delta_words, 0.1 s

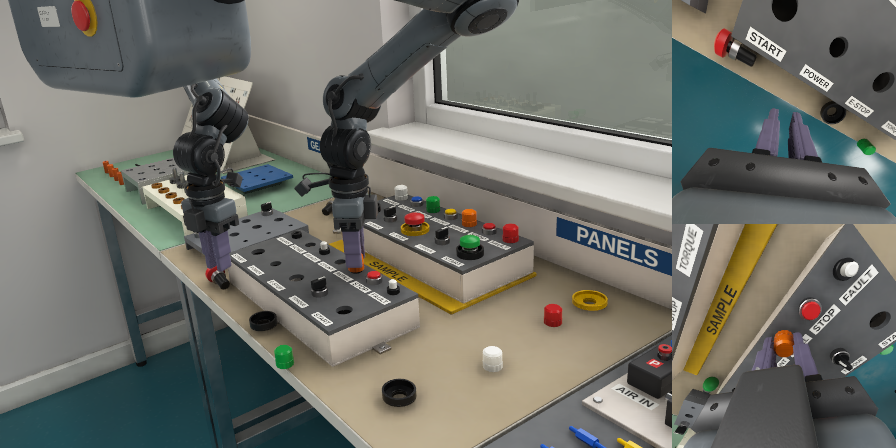R -15 509 1097, -1 100 0, -17 0 -98, 28. L -270 502 1114, 0 100 0, 80 0 -60, 18. Base. Camera 601, -4 37 93, 100 10 0

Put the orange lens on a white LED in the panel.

R down 2 cw 26 close 5 L right 0 B500500500
